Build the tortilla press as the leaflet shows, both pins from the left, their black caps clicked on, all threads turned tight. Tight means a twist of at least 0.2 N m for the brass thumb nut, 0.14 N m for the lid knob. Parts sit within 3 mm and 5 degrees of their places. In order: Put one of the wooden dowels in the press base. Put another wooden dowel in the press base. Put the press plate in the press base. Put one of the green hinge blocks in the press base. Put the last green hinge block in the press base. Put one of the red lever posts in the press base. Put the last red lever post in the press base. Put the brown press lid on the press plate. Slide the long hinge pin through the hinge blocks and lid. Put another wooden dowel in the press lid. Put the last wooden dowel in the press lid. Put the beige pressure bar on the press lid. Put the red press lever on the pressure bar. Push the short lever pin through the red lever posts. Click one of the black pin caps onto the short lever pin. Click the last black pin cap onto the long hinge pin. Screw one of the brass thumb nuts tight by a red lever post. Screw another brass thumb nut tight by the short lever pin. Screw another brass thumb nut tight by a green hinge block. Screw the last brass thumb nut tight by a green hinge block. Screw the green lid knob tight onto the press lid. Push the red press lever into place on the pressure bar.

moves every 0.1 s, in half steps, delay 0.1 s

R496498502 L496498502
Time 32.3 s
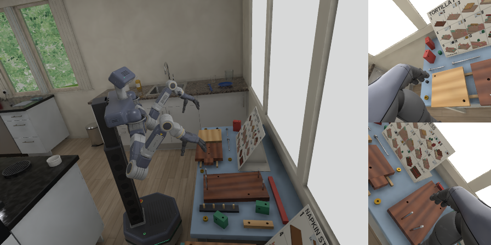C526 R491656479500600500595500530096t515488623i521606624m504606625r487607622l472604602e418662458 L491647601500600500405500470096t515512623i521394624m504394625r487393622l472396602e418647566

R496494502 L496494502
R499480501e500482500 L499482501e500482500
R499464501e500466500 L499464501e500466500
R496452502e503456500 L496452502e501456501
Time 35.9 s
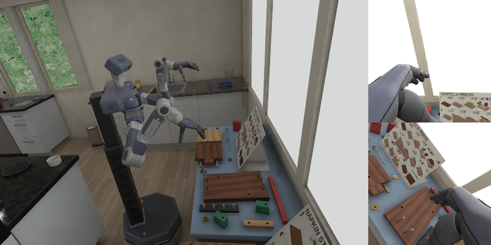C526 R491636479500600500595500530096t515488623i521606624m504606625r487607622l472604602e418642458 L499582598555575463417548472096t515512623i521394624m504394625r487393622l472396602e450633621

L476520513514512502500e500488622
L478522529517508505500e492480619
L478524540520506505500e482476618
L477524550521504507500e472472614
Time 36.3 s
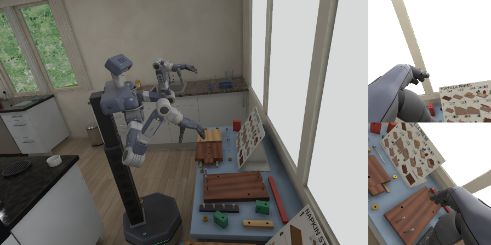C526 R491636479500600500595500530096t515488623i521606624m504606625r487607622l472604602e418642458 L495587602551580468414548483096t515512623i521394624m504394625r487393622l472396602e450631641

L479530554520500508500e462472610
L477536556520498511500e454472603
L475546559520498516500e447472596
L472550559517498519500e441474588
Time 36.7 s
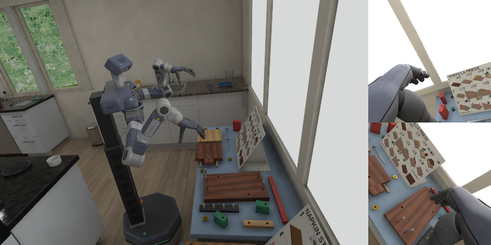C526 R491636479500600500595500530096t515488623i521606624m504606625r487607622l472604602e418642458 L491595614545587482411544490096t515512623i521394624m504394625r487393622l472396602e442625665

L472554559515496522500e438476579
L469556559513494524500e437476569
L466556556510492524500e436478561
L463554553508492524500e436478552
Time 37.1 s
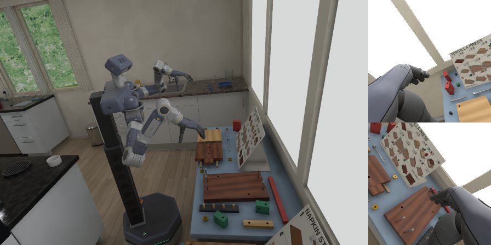C526 R491636479500600500595500530096t515488623i521606624m504606625r487607622l472604602e418642458 L484608627530595494405529490096t515512623i521394624m504394625r487393622l472396602e429620683

L462552552506492522500e439478544
L463548548503490523500e443482537
L464544543502490521500e447484530
L466536536502492518500e452482524
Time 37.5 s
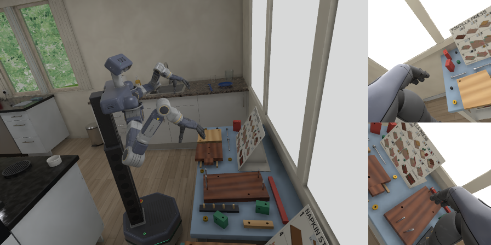C526 R491636479500600500595500530096t515488623i521606624m504606625r487607622l472604602e418642458 L476619638514599499402513484096t515512623i521394624m504394625r487393622l472396602e415615693

L470530529502494516500e461486518
L475524523500494514500e471490513
L479518519500496511500e479492508
L485512513499496507500e483494506
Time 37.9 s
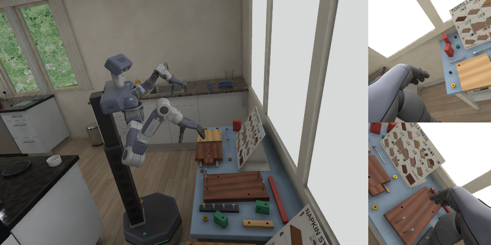C526 R491636479500600500595500530096t515488623i521606624m504606625r487607622l472604602e418642458 L470626644502600500402502480096t515512623i521394624m504394625r487393622l472396602e406612698

L490506507
hold
hold
hold
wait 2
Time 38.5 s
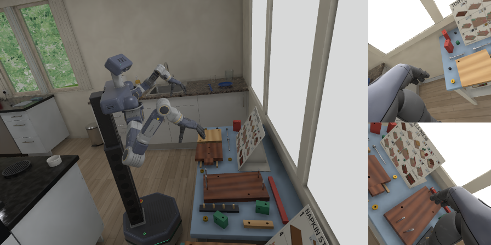C526 R491636479500600500595500530096t515488623i521606624m504606625r487607622l472604602e418642458 L469627645500600500402500478096t515512623i521394624m504394625r487393622l472396602e404612699

L494498500
hold
L496498502
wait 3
Ri499500500m500490500r500497501
Ri497500500m500466493r500476499l501488505
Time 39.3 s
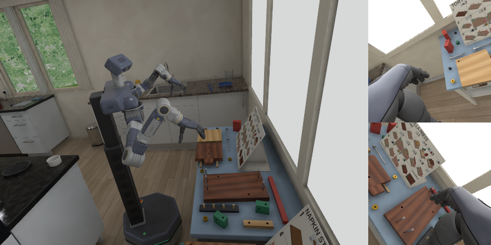C526 R491636479500600500595500530096t515488623i521606624m504606625r487607622l472604602e418642458 L468627646500600500402500478096t515512623i521394624m504394625r487393622l472396602e404612699

Ri495500500m501445471r501442481l505457504
Ri495500500m502451457r502440455l507437481
Rm501473461r502462451l505450456
Rr501489467l503478458
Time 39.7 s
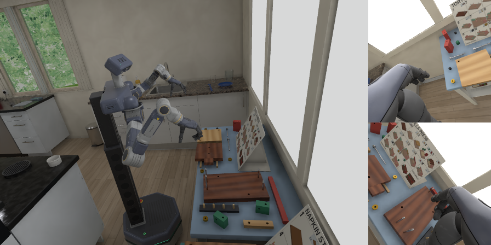C526 R491636479500600500595500530075t515488623i517605624m505552599r488551603l476561605e418642458 L468627645500600500402500478096t515512623i521394624m504394625r487393622l472396602e404612699

Rm501498493r501499488l501498477
Rm501500495l500501491
Rr501500498
Rt500502500i500496501m500500497r500501496
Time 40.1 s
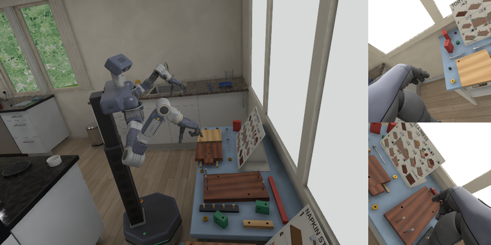C526 R491636479500600500595500530072t515488623i515605624m506544576r490540570l479539561e418642458 L468627645500600500402500478096t515512623i521394624m504394625r487393622l472396602e404612699

R504512493500506500500t500510502i500485502 L492508512e480498506
R512530481500516500500t500513501i500483501 L484520526500502500500e452500515
R522550468500528500500t500515501i500487501r500500499 L473534543500504500500e434518517
R530566460499538499500t500511500i500489500e492518509 L465544557500504500500e423546517
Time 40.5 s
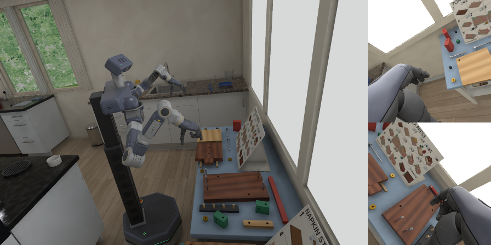C526 R493640477500600500597500525057t515496625i515592626m506544574r490541566l478539560e417644459 L467629648500600500402500479096t515512623i521394624m504394625r487393622l472396602e399612700

R536578454499542499500t500511500i500488500e489544520 L462552566e414564512
R537580450500544497500t500512500i500490500e508564538 L461554570500504500500e411568504
R538582451499546499500t500511500i500488500e515562542 L461554570
R540584450500546500500t500510500i500488500e511546532 L462556569501504499500e416576484
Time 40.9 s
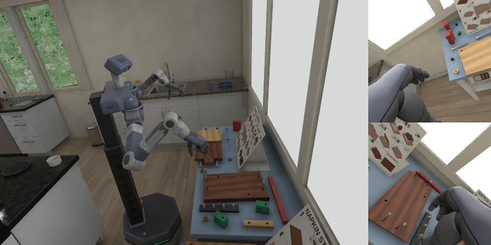C526 R501655467500600501600500495035t515511625i515578626m506544574r490540566l478539560e416654464 L460640662500600500402500482096t515512623i521394624m504394625r487393622l472396602e381624703

R538582448499544499500t500509500i500494500 L461556567501504499500e426580474
R538582448499544499500t500509500i500495500 L459554566500504500500
R540582450499546499500t500504499i500492498 L462552566501504501500
R540582450499546499500t500500499i500498500 L463550565501504501500
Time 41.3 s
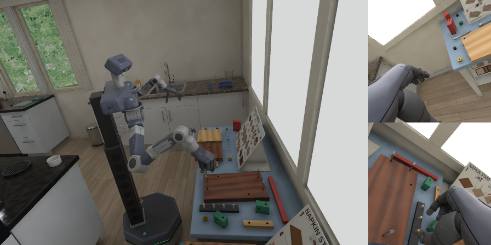C526 R510676454500600501591500458017t515524625i515568626m506544574r490540566l478539560e420664471 L451654678500600500401500485096t515512623i521394624m504394625r487393622l472396602e359643696

R540582450499544499500t500503499i500496499 L470542552
R540582450499544499500t501516496i502487496m500500498r500500498l501501498e533504515 L478530537500502500500
R534576452499542499500t500503500i500501500m500500501r500499500l501500500 L488516522
R529570458499536499500t500502500i500499500m499500500r500499500 L493506507
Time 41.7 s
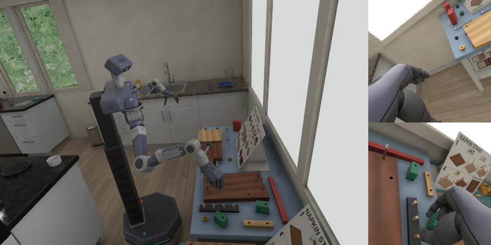C526 R519694443500600501572501431003t516532622i516557623m506544573r490540565l479539559e426665475 L446662689500600500401500487096t515512623i521394624m504394625r487393622l472396602e352649691

R521560473499524499500t499494502i498509502m500500501r500500501l500500501
R510546487499512499500i499505501 L497498500
R501528496
hold
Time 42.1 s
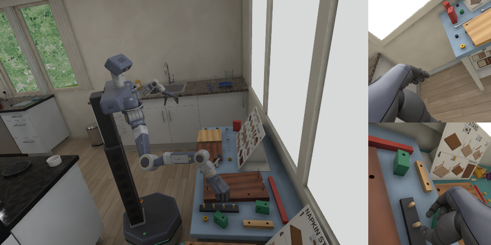C526 R523705438500600500561500421010t515529624i515564625m506544574r490540566l479539560e430666477 L446663689500600500401500487096t515512623i521394624m504394625r487393622l472396602e352649691

hold
hold
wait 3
R497496500
hold
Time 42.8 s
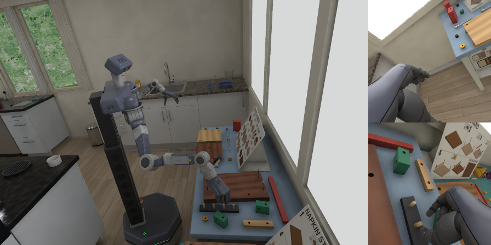C526 R523707438500600500561500421012t515528624i515565625m506544574r490540566l479539560e430667477 L445662689500600500401500487096t515512623i521394624m504394625r487393622l472396602e352649691

hold
R497514500
R497530500500500503500t500504500i500496500
R497536500
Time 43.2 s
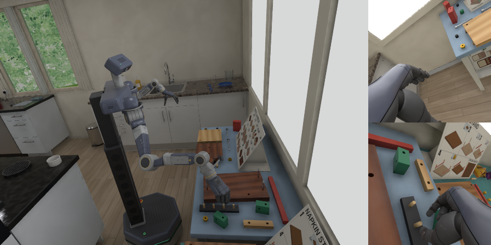C526 R523708438501600500561500421012t515528624i515565625m506544574r490540566l479539560e430667477 L445662689500600500401500487096t515512623i521394624m504394625r487393622l472396602e352649691

R500532500t500504500i500495500
R499520501t500504500i501495500
Ri501495500
Rt500503500i501495500
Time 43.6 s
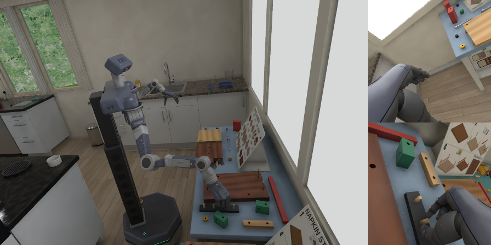C526 R523714438499600500561501421004t515533624i516559625m506544574r490540566l479539560e430668479 L445662689500600500401500487096t515512623i521394624m504394625r487393622l472396602e352649691

Rt500503500i500495500
Rt500504500
Rt500503499i500496498
Rt501506498i502493497m500500497r500500497l500500497
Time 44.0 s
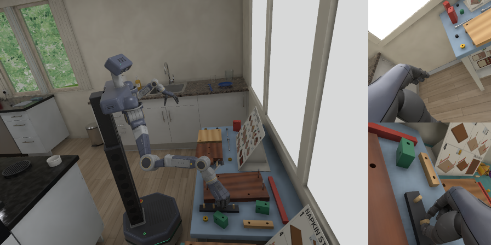C526 R523714438499600500561500421001t515534625i516556626m506544574r490540566l479539560e430668479 L445662689500600500401500487096t515512623i521394624m504394625r487393622l472396602e352649691

Ri501493497l501500497
Rt501508498i501492498m500500497r500500497
R499496499m500500497r500500497l501501497
R497480500m500500497r500500497e498492490
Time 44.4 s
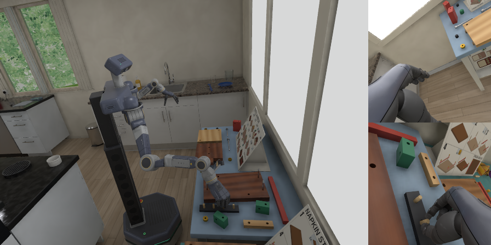C526 R523714438499600500561501421000t515535624i516556625m506544571r490540563l479539557e430668479 L445662689500600500401500487096t515512623i521394624m504394625r487393622l472396602e352649691

R497464500m500500497r500500497
R497458500m500500497r500500497l500500498
R499462499
R499476499m500500497r500501498l500501498
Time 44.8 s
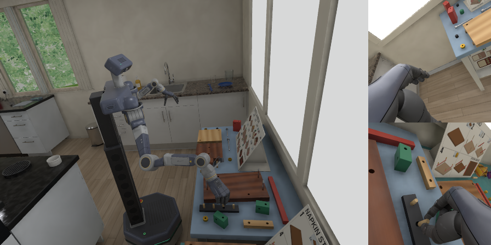C526 R522708438499600500561501421000t515535624i516555626m506544568r490540560l479540554e430667477 L445662689500600500401500487096t515512623i521394624m504394625r487393622l472396602e352649691

hold
hold
R497480509m500501499r499501499
R499464521
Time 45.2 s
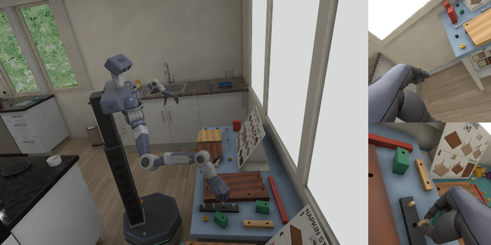C526 R523705438499600500561501421000t515535624i516555626m507544565r491541558l479541552e430666476 L445662689500600500401500487096t515512623i521394624m504394625r487393622l472396602e352649691

R498472551
R498490584e499516516
R498500600e499522521
R500500602499500499500e505522524
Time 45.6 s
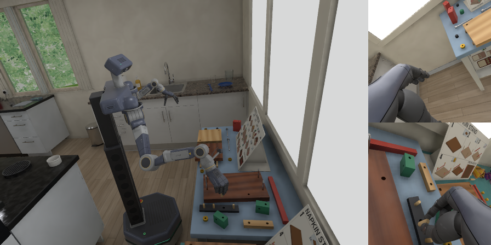C526 R523701449499600500561500421000t515535624i516555626m507545564r490542557l479541552e430667478 L445662689500600500401500487096t515512623i521394624m504394625r487393622l472396602e352649691

R501502603e509520528
R500502602e515514528
R498502603e519512526
R498502600e522510526
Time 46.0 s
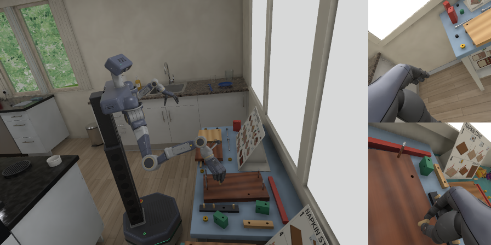C526 R523701471500600499561499421000t515535624i516555626m507545564r490542557l479541552e431672484 L445662689499600500401500487096t515512623i521394624m504394625r487393622l472396602e352649691

R498504592499500501500e523508525
R499508576
R500522547500500500500
R499530518
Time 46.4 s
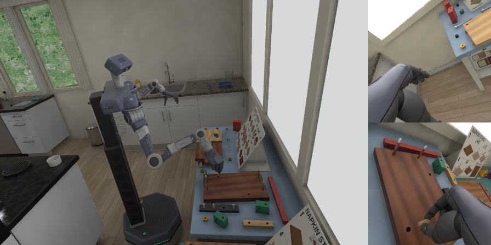C526 R524702491500600498561499421000t515535624i516555626m507545564r490542557l479541552e435674489 L445663689500600500401500487096t515512623i521394624m504394625r487393622l472396602e352649691

R499520501
hold
R499500499
hold
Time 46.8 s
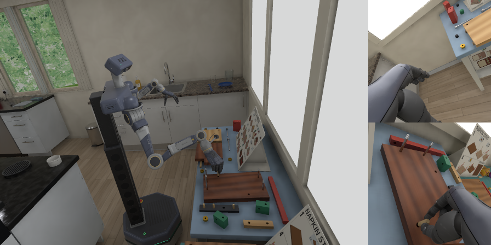C526 R524706494500600498561499421000t515535624i516555626m507545564r490542557l479541552e435676491 L445662689500600500401500487096t515512623i521394624m504394625r487393622l472396602e352649691

hold
hold
R497500497
R497502494
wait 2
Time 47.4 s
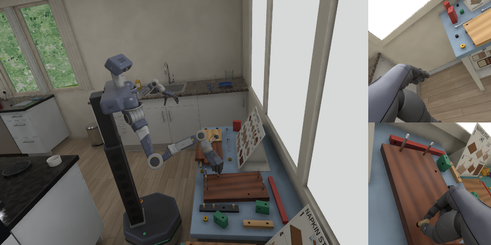C526 R524707493500600498561499421000t515535624i516555626m507545564r490542557l479541552e435676491 L445662689500600500401500487096t515512623i521394624m504394625r487393622l472396602e352649691

hold
R497500500
R499502501
R499506501
R497510500
R497512500
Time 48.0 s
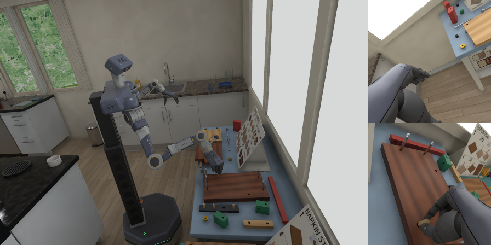C526 R524708494500600498561499421000t515535624i516555626m507545564r490542557l479541552e434676492 L445662689500600500401500487096t515512623i521394624m504394625r487393622l472396602e352649691

R499514499
R499514499
R499514499
hold
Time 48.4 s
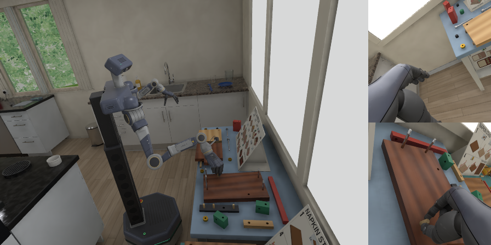C526 R524711494500600498561499421000t515535624i516555626m507545564r490542557l479541552e433677492 L445662689500600500401500487096t515512623i521394624m504394625r487393622l472396602e352649691

hold
hold
Rt500504499i501496499
Rt500501500i500499500
Rt500498500i500501500
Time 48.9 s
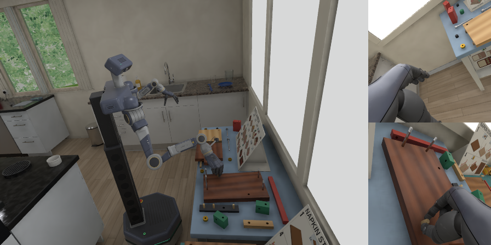C526 R524712494500600498561499421000t515535624i516556626m507545564r490542557l479541552e433677492 L445662689500600500401500487096t515512623i521394624m504394625r487393622l472396602e352649691

Rt500497500i499503500
Rt500496500i499504500
Rt500493500i499509500m500500502r500500502l500499502
Rt500496500m500499505r500498503
